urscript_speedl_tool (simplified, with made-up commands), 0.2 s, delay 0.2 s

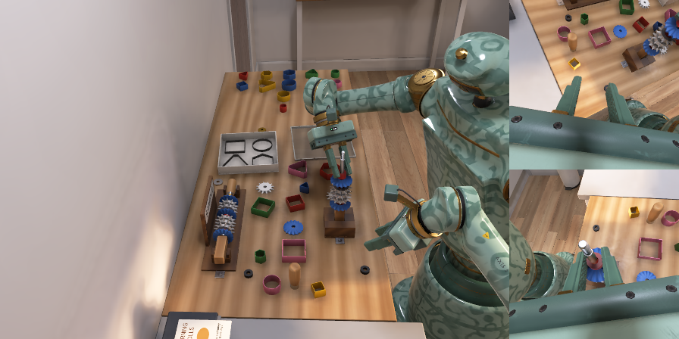R 174 738 932, 20 70 -68, -96 -1 -30, 22. L 211 729 690, -49 76 42, 64 -2 77, 38. Base. Camera 937, -4 61 79, 100 6 0

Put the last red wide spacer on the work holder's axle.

right: speedl(in_tool([-0.005, 0.003, 0.005, 0.00, 0.00, 0.00]), a=5)
right: rq_move(170)
left: speedl(in_tool([0.000, 0.000, 0.000, 0.00, 0.00, 0.00]), a=5)
left: rq_move(168)
set_base([0.000, 0.000, 0.00])
